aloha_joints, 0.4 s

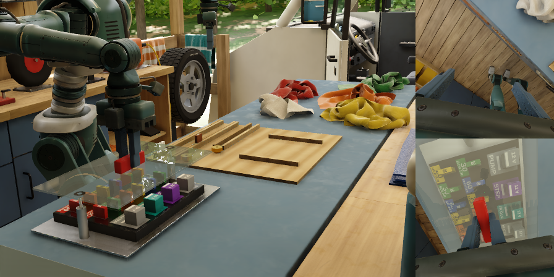R joints 82 105 -91 90 -88 82 -79, 269 -633 109, 0 0 -100, 89 -46 0, 17. L joints -29 126 29 110 118 -75 34, 411 325 233, 0 0 -100, 0 -100 0, 110. Torso joints 436. Base. Camera 468 -1590 435, -4 96 -29, 100 3 -3
[-0.513, 2.200, 0.505, 1.913, 2.059, -1.313, 0.592, 1.00, 1.435, 1.837, -1.583, 1.564, -1.532, 1.428, -1.371, 0.16, 0.436, 0.000, 0.000, 0.000]

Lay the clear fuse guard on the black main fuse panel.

[-0.512, 2.199, 0.505, 1.913, 2.058, -1.313, 0.592, 1.00, 1.424, 1.838, -1.605, 1.565, -1.528, 1.386, -1.373, 0.00, 0.437, 0.000, 0.000, 0.000]
